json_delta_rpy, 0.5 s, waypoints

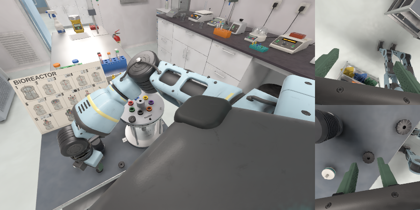R 460 -43 54, 0 0 -100, -93 -37 0, 39. L 308 411 386, 0 0 -100, 0 -100 0, 110. Base. Head -49 45. Camera 132 -61 620, 46 -53 -71, -76 -65 0

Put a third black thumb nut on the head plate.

{"right": {"position": {"x": -1.8, "y": -1.6, "z": -38.6}, "rotation": {"roll": 0.4, "pitch": 0.3, "yaw": -0.5}}, "left": {"position": {"x": 0.0, "y": -0.2, "z": 0.0}}, "base": {"forward": 0.1, "left": 0.0, "turn_left": 0.0}}
